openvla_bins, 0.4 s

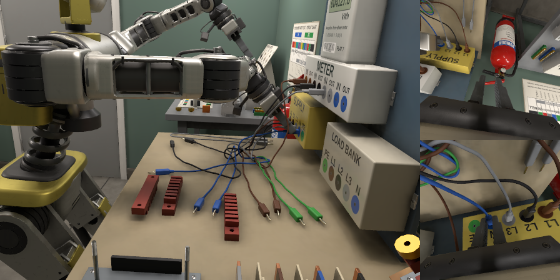R 224 -34 896, 65 72 22, 3 -32 95, 12. L 127 -283 1062, 61 76 24, 4 -32 95, 21. Base. Camera 334, 4 -95 -32

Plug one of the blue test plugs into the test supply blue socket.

128 127 128 128 128 128 62 128 128 128 128 128 128 48 128 128 128
